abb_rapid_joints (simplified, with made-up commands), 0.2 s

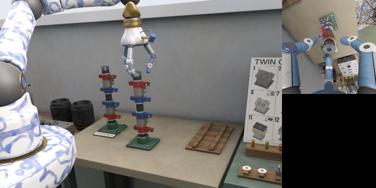R joints -53 57 -92 98 56 87 169, 508 -5 1060, 0 -1 -100, -83 56 0, 59, tips 0 -38 147, 33 19 147, -32 19 147. Torso joints 560. Base. Camera -173 -727 1268, 66 69 -28, 70 -71 -9
MoveAbsJ [-53.2,56.8,-92.4,97.9,56.2,87.4,169.5], v10, fine, tool0;
g_MoveTo 59.5;
Set_thumb [0.0,-37.9,146.6];
Set_index [32.7,18.6,146.6];
Set_middle [-32.4,19.2,146.6];
Set_torso [559.5];
Set_base [0.0,0.0,0.0];

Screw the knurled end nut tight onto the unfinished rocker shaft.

MoveAbsJ [-53.4,55.8,-93.4,96.6,55.0,88.9,170.1], v80, fine, tool0;
Set_thumb [0.0,-37.3,146.9];
Set_index [33.3,19.1,146.6];
Set_middle [-33.1,19.8,146.9];
Set_base [0.1,0.1,0.0];
